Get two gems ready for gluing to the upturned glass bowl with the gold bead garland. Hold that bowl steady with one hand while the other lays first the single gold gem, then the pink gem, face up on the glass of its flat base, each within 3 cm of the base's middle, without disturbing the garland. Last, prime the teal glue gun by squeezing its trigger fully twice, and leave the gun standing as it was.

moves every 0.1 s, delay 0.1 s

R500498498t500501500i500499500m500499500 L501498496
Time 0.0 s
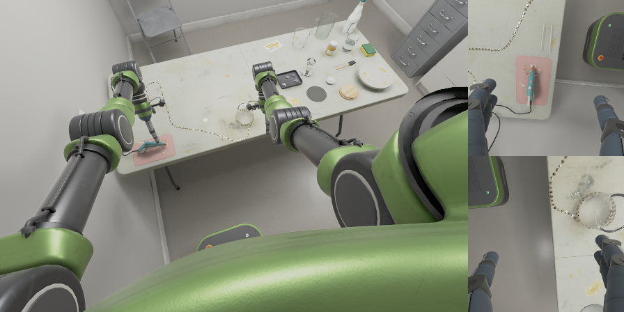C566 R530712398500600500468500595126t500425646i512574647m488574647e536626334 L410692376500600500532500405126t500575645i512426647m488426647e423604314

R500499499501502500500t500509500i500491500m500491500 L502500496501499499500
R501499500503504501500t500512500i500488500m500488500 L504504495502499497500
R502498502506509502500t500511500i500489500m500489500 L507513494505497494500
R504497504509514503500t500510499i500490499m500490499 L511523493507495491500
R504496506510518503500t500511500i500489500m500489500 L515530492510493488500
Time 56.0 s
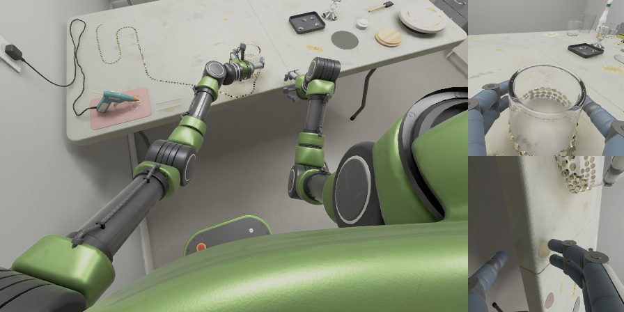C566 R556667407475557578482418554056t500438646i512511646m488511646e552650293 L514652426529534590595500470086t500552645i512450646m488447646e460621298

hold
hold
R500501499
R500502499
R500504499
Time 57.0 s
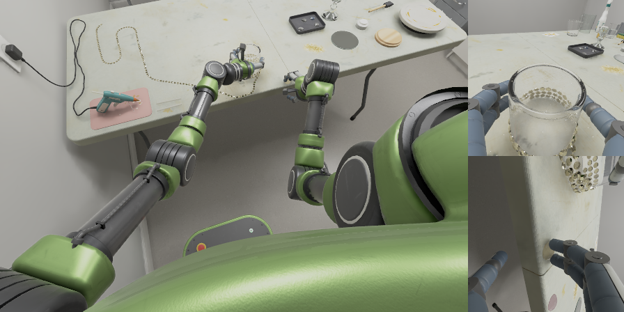C566 R556668407475557578482418554057t500438646i512513647m488513647e552650292 L514652426529534590595500470086t500552645i512450646m488447646e460621298

Ri500496499m500497499
Ri500494499m500496499
Ri500494498m500496499
Rm500496499
hold
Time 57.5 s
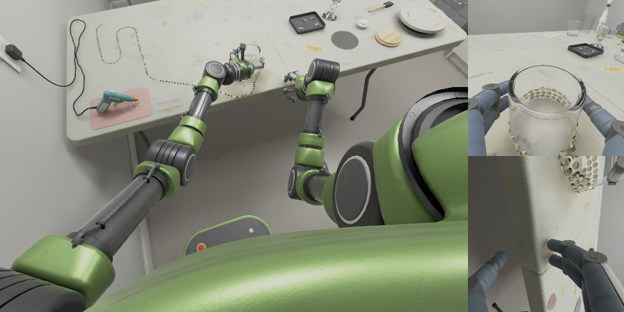C566 R556668407475557578482418554054t500438646i512510646m488510646e552650292 L514652426529534590595500470086t500552645i512450646m488447646e460621298

hold
hold
hold
hold
hold
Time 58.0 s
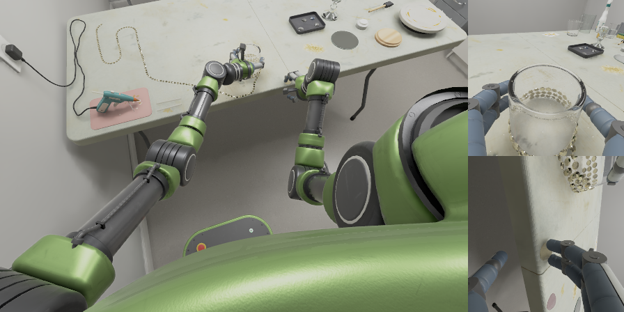C566 R556668407475557578482418554054t500438646i512509646m488509646e552650292 L514652426529534590595500470086t500552645i512450646m488447646e460621298

hold
hold
hold
hold
hold
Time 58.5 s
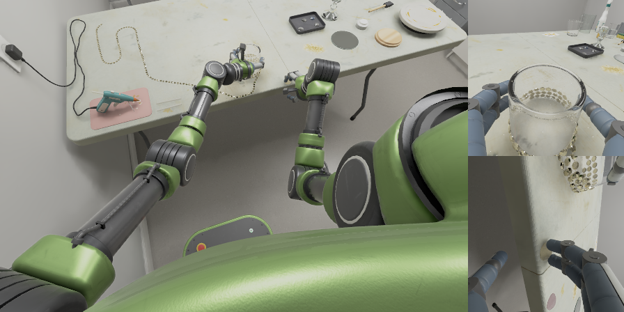C566 R556668407475557578482418554054t500438646i512509646m488509646e552650292 L514652426529534590595500470086t500552645i512450646m488447646e460621298

hold
hold
hold
hold
hold
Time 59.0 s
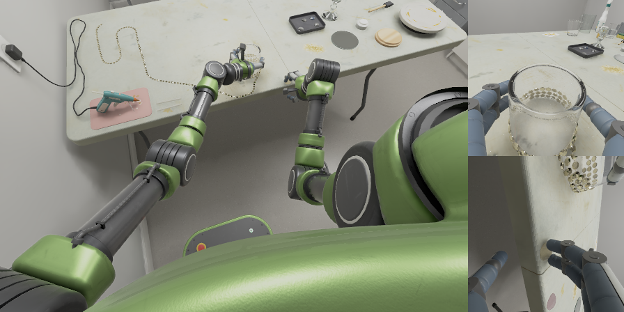C566 R556668407475557578482418554054t500438646i512509646m488509646e552650292 L514652426529534590595500470086t500552645i512450646m488447646e460621298

hold
hold
hold
hold
hold
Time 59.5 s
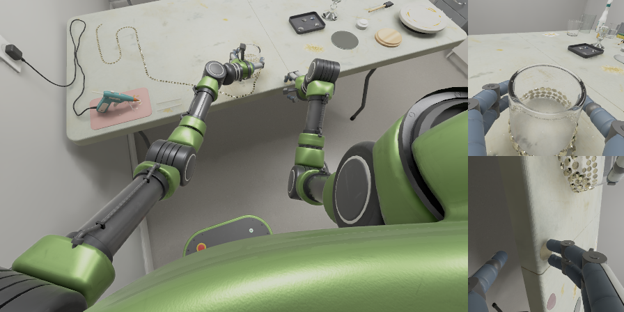C566 R556668407475557578482418554054t500438646i512509646m488509646e552650292 L514652426529534590595500470086t500552645i512450646m488447646e460621298

hold
hold
hold
hold
hold
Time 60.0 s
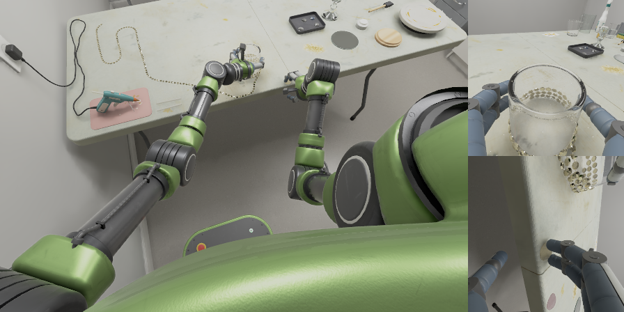C566 R556668407475557578482418554054t500438646i512509646m488509646e552650292 L514652426529534590595500470086t500552645i512450646m488447646e460621298

hold
hold
hold
hold
hold
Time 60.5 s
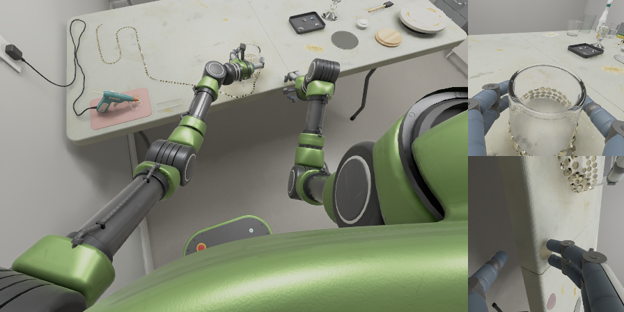C566 R556668407475557578482418554054t500438646i512509646m488509646e552650292 L514652426529534590595500470086t500552645i512450646m488447646e460621298

hold
hold
hold
hold
hold
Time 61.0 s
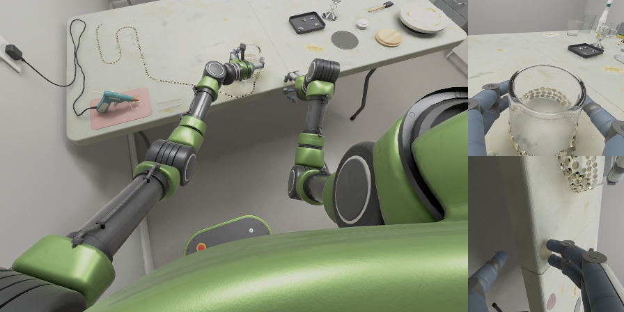C566 R556668407475557578482418554054t500438646i512509646m488509646e552650292 L514652426529534590595500470086t500552645i512450646m488447646e460621298

hold
hold
hold
hold
hold
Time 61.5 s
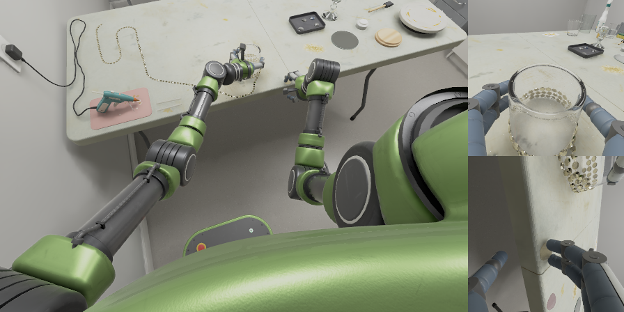C566 R556668407475557578482418554054t500438646i512509646m488509646e552650292 L514652426529534590595500470086t500552645i512450646m488447646e460621298

hold
hold
hold
hold
hold
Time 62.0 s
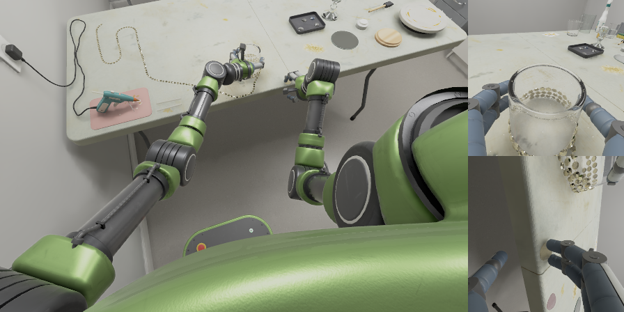C566 R556668407475557578482418554054t500438646i512509646m488509646e552650292 L514652426529534590595500470086t500552645i512450646m488447646e460621298

hold
hold
hold
hold
hold
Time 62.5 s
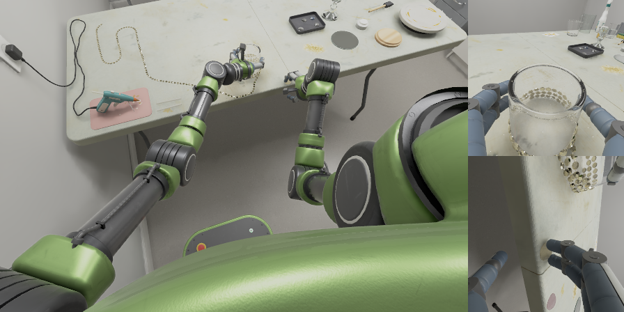C566 R556668407475557578482418554054t500438646i512509646m488509646e552650292 L514652426529534590595500470086t500552645i512450646m488447646e460621298

hold
hold
hold
hold
hold
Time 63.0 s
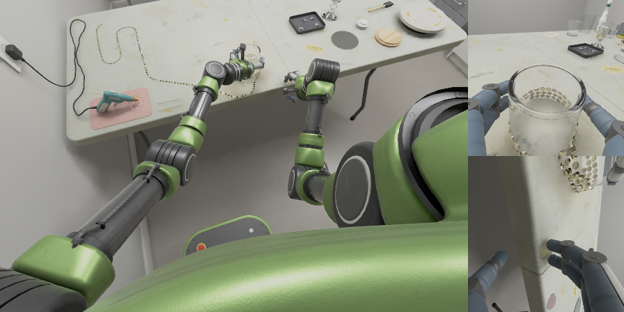C566 R556668407475557578482418554054t500438646i512509646m488509646e552650292 L514652426529534590595500470086t500552645i512450646m488447646e460621298

hold
hold
hold
hold
hold
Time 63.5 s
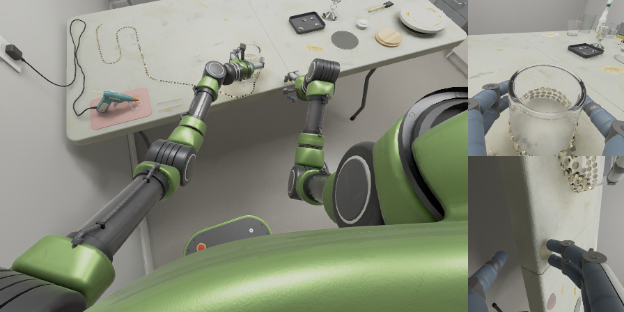C566 R556668407475557578482418554054t500438646i512509646m488509646e552650292 L514652426529534590595500470086t500552645i512450646m488447646e460621298

hold
hold
hold
hold
hold
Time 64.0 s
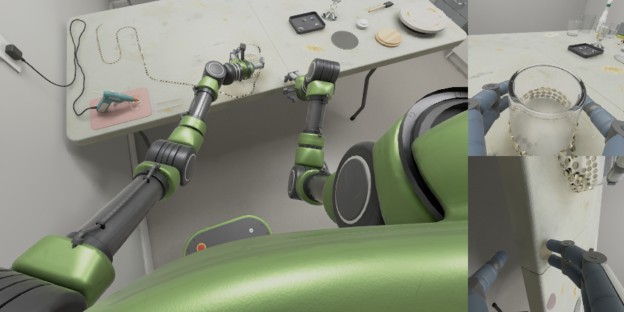C566 R556668407475557578482418554054t500438646i512509646m488509646e552650292 L514652426529534590595500470086t500552645i512450646m488447646e460621298

hold
hold
hold
hold
hold
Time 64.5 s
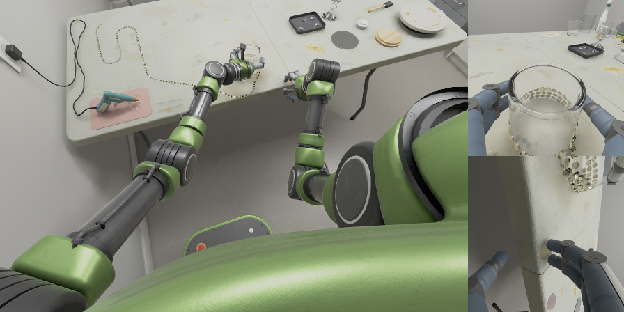C566 R556668407475557578482418554054t500438646i512509646m488509646e552650292 L514652426529534590595500470086t500552645i512450646m488447646e460621298

hold
hold
hold
hold
hold
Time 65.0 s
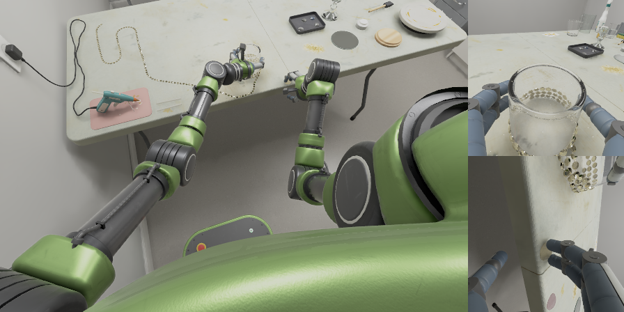C566 R556668407475557578482418554054t500438646i512509646m488509646e552650292 L514652426529534590595500470086t500552645i512450646m488447646e460621298

hold
hold
hold
hold
hold
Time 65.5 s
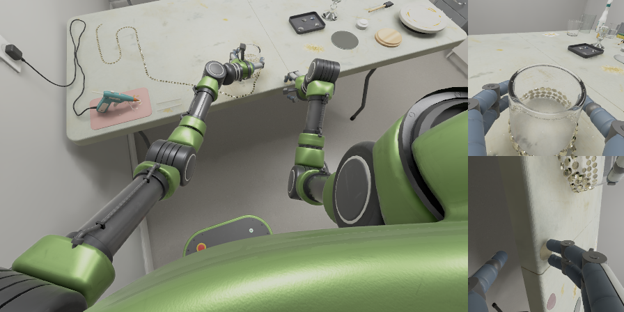C566 R556668407475557578482418554054t500438646i512509646m488509646e552650292 L514652426529534590595500470086t500552645i512450646m488447646e460621298

hold
hold
hold
hold
hold
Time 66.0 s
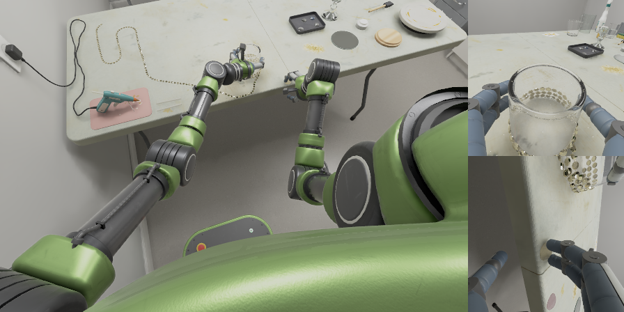C566 R556668407475557578482418554054t500438646i512509646m488509646e552650292 L514652426529534590595500470086t500552645i512450646m488447646e460621298

hold
hold
hold
hold
hold
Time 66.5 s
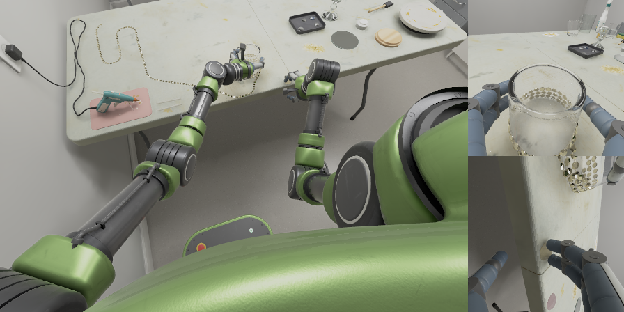C566 R556668407475557578482418554054t500438646i512509646m488509646e552650292 L514652426529534590595500470086t500552645i512450646m488447646e460621298

hold
hold
hold
hold
hold
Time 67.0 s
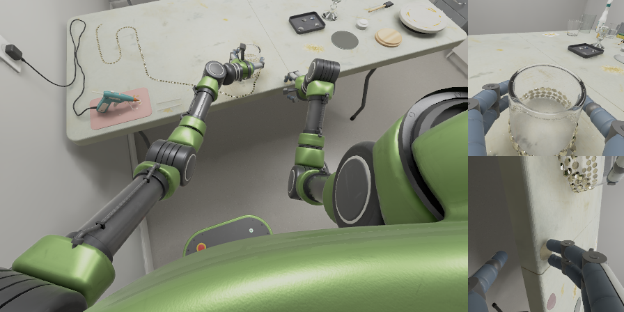C566 R556668407475557578482418554054t500438646i512509646m488509646e552650292 L514652426529534590595500470086t500552645i512450646m488447646e460621298

hold
R499498498
R499496499499499500500
hold
R500496501
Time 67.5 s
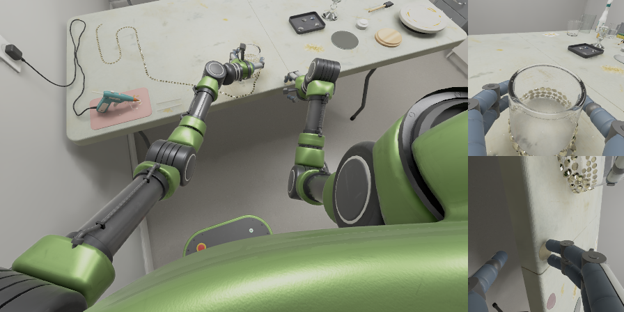C566 R556667407475558578482418555052t500438646i512507646m488508646e552650293 L514652426529534590595500470086t500552645i512450646m488447646e460621298

Ri500506501m500504501
Ri500505501m500504501
hold
hold
hold
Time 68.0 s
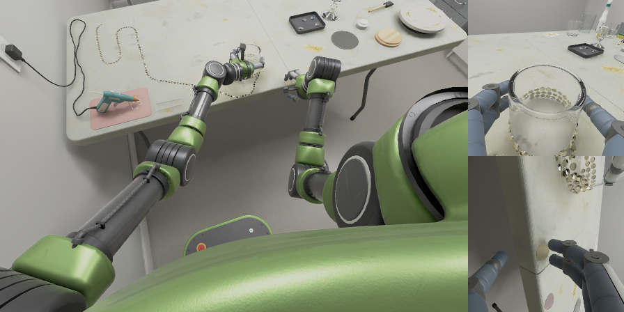C566 R556667407474558578482418555056t500438646i512511646m488511647e552649293 L514652426529534590595500470086t500552645i512450646m488447646e460621298

hold
hold
hold
R500498499
R500497499
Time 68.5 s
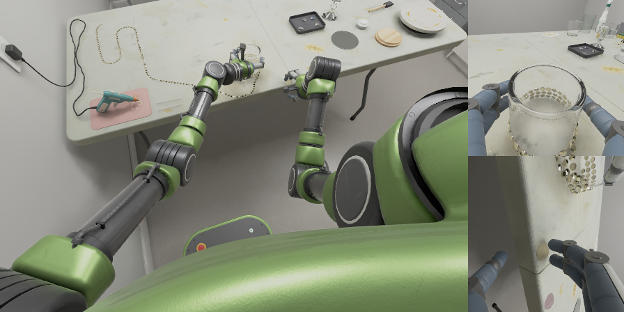C566 R556667407474558578482418555056t500438646i512512646m488511647e552649293 L514652426529534590595500470086t500552645i512450646m488447646e460621298

hold
hold
hold
hold
hold
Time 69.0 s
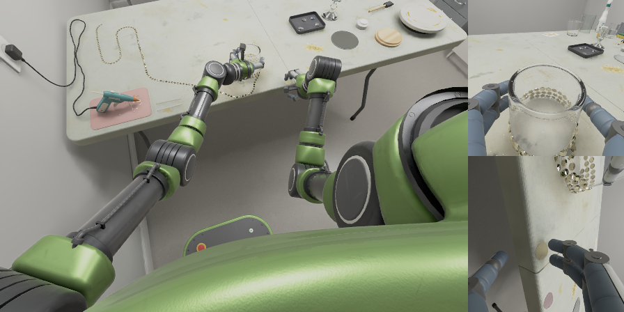C566 R556666407474558578482418555056t500438646i512512646m488511647e552649293 L514652426529534590595500470086t500552645i512450646m488447646e460621298

hold
hold
hold
hold
hold
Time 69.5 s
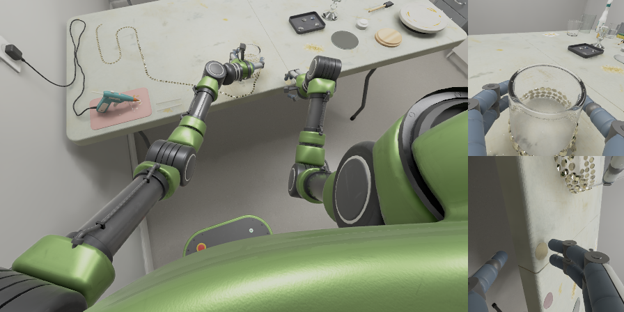C566 R556666407474558578482418555056t500438646i512512646m488511647e552649293 L514652426529534590595500470086t500552645i512450646m488447646e460621298

hold
hold
hold
hold
hold
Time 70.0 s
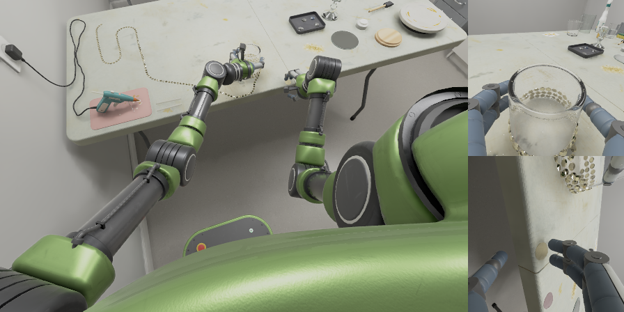C566 R556666407474558578482418555056t500438646i512512646m488511647e552649293 L514652426529534590595500470086t500552645i512450646m488447646e460621298

hold
hold
hold
hold
hold
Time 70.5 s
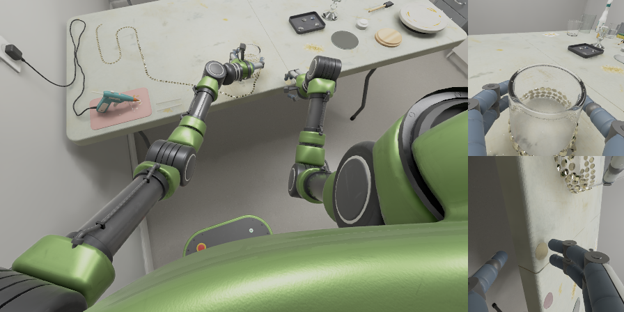C566 R556666407474558578482418555056t500438646i512512646m488511647e552649293 L514652426529534590595500470086t500552645i512450646m488447646e460621298

hold
hold
hold
hold
hold
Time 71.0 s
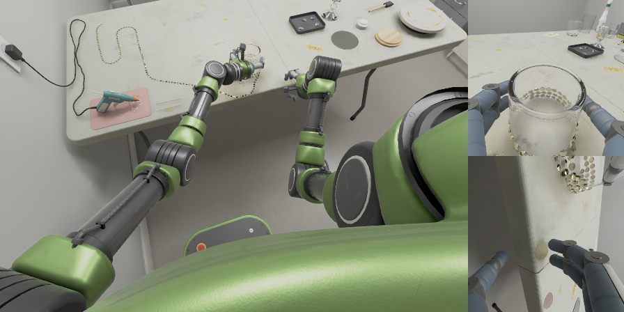C566 R556666407474558578482418555056t500438646i512512646m488511647e552649293 L514652426529534590595500470086t500552645i512450646m488447646e460621298

hold
R500500498
R501501496
hold
hold
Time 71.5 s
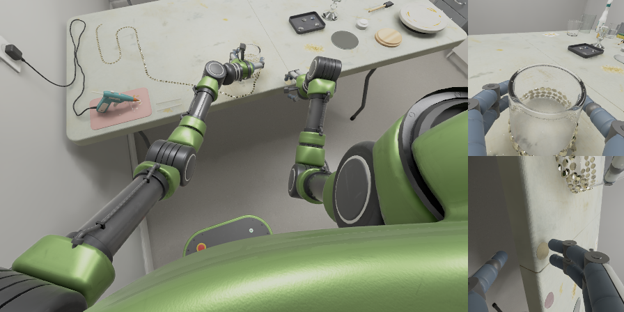C566 R556667407474558578482418555056t500438646i512512646m488511647e552649293 L514652426529534590595500470086t500552645i512450646m488447646e460621298

hold
hold
hold
hold
hold
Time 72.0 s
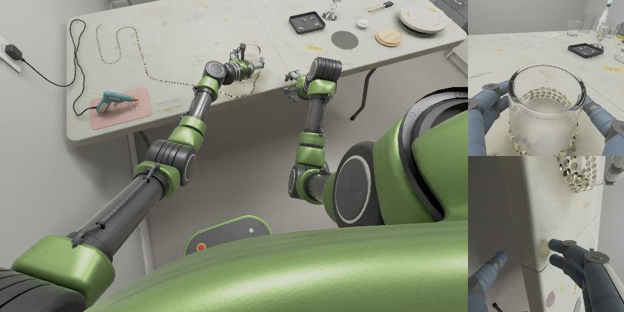C566 R557667406474558578482418555056t500438646i512512646m488511647e552650293 L514652426529534590595500470086t500552645i512450646m488447646e460621298

R500499499
R500500499
R500502499
R499504499
R499505499
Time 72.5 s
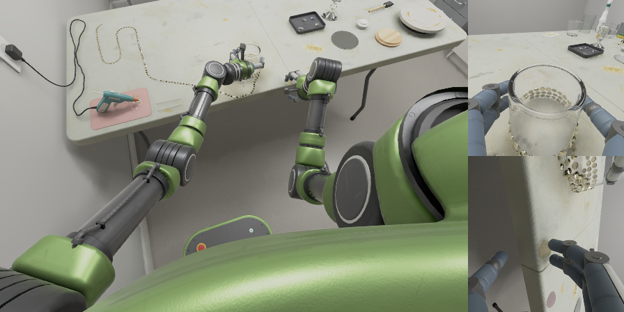C566 R557667406474558578482418555056t500438646i512512646m488511647e552650293 L514652426529534590595500470086t500552645i512450646m488447646e460621298

R499504499
R500504499i500499500
R500503499500501500500i500497500m500499500
R500498499500500500500i500495500m500498499
R499498499i500493499m500496499
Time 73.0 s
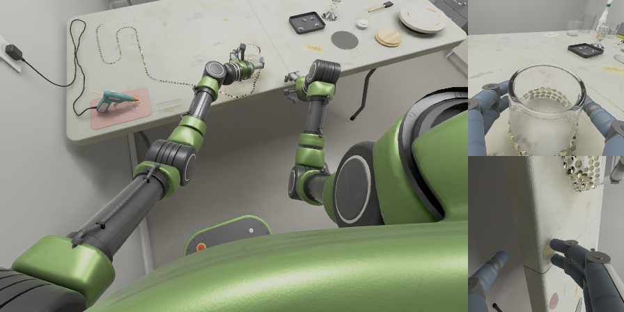C566 R557668406475557578482418554058t500438646i512514647m488513647e552650292 L514652426529534590595500470086t500552645i512450646m488447646e460621298

Ri500491498m500494498
Ri500491497m500494498
Ri500492497
hold
hold
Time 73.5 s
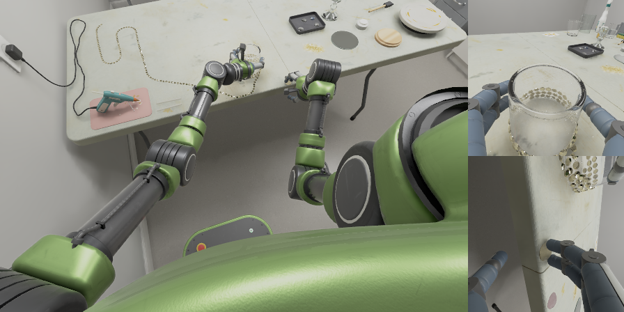C566 R557668407474557578482418554053t500438646i512509646m488508645e552650292 L514652426529534590595500470086t500552645i512450646m488447646e460621298

hold
hold
hold
hold
hold
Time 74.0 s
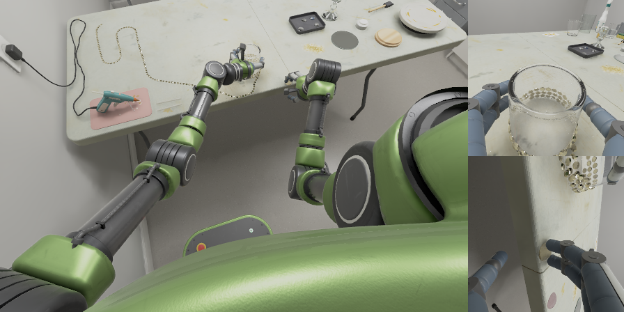C566 R557668407474557578482418554053t500438646i512509646m488508645e552650292 L514652426529534590595500470086t500552645i512450646m488447646e460621298

hold
hold
hold
hold
hold
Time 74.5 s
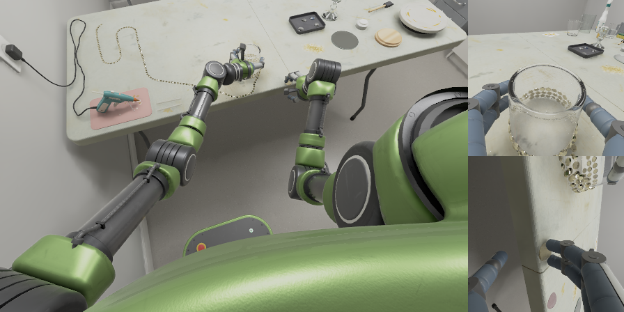C566 R557668407474557578482418554053t500438646i512509646m488508645e552650292 L514652426529534590595500470086t500552645i512450646m488447646e460621298

hold
hold
hold
hold
hold
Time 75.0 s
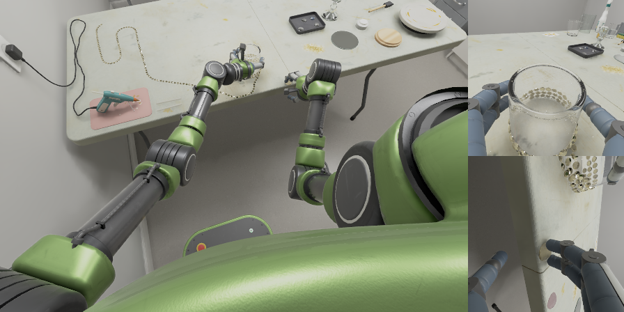C566 R557668407474557578482418554053t500438646i512509646m488508645e552650292 L514652426529534590595500470086t500552645i512450646m488447646e460621298

hold
hold
hold
hold
hold
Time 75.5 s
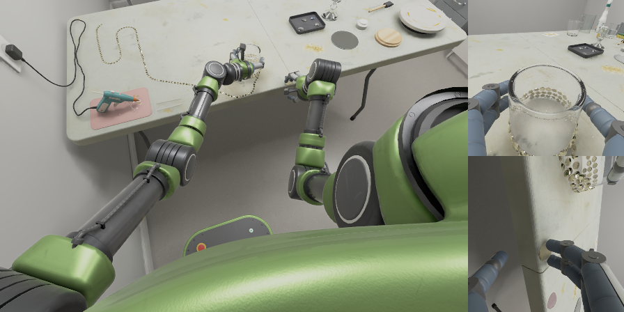C566 R557668407474557578482418554053t500438646i512509646m488508645e552650292 L514652426529534590595500470086t500552645i512450646m488447646e460621298

hold
hold
hold
hold
hold
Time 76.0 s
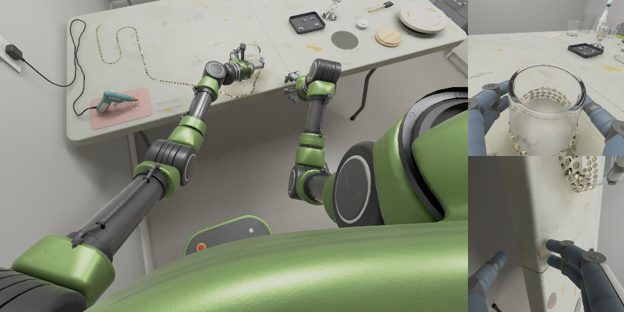C566 R557668407474557578482418554053t500438646i512509646m488508645e552650292 L514652426529534590595500470086t500552645i512450646m488447646e460621298

hold
hold
hold
hold
hold
